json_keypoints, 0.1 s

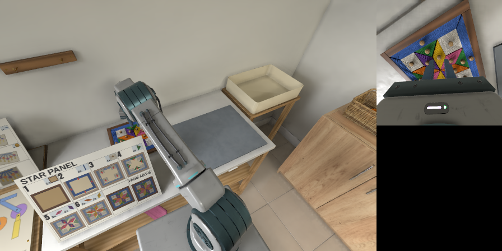R 717 111 66, 0 0 -100, -35 -94 0, 24. Base. Camera -6 117 797, 60 -28 -75, -43 -90 0
{"arm": {"points": [716.2, 111.5, 185.9, 724.6, 132.3, 65.9, 708.9, 90.7, 65.9]}, "base": [0.0, 0.0, 0.000]}

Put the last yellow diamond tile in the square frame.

{"arm": {"points": [707.4, 110.3, 201.5, 722.8, 149.7, 81.6, 692.9, 70.7, 81.5]}}
